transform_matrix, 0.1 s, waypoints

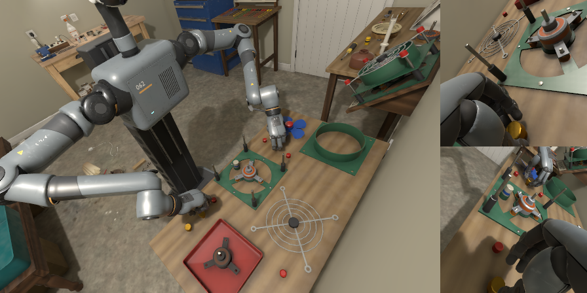R 403 -232 68, 0 0 -100, 31 95 0, 30, tips 17 24 124, 26 70 124, 6 70 124, -13 40 66. L 491 201 28, 1 1 -100, -68 73 0, 25, tips 17 -26 124, 25 -67 125, 6 -67 125, -13 -41 67. Base. Camera 773 -376 731, -51 47 -72, 80 57 -20
right matrix: -0.952 0.306 0.003 0.403 0.306 0.952 0.000 -0.232 -0.003 0.000 -1.000 0.068; gripper: 0.030; thumb: 0.017 0.024 0.124; index: 0.026 0.070 0.124; middle: 0.006 0.070 0.124; ring: -0.013 0.040 0.066
left matrix: -0.734 -0.679 0.006 0.491 -0.679 0.734 0.008 0.201 -0.010 0.001 -1.000 0.028; gripper: 0.025; thumb: 0.017 -0.026 0.124; index: 0.025 -0.067 0.125; middle: 0.006 -0.067 0.125; ring: -0.013 -0.041 0.067
base: 0.000 0.000 0.000

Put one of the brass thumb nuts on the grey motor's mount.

right matrix: -0.951 0.308 0.005 0.404 0.308 0.951 -0.002 -0.233 -0.005 -0.001 -1.000 0.069; index: 0.025 0.070 0.124; ring: -0.013 0.040 0.067
left matrix: -0.739 -0.673 0.009 0.491 -0.673 0.739 0.007 0.202 -0.011 0.000 -1.000 0.027; gripper: 0.019; thumb: 0.017 -0.028 0.124; index: 0.025 -0.064 0.125; middle: 0.006 -0.065 0.125
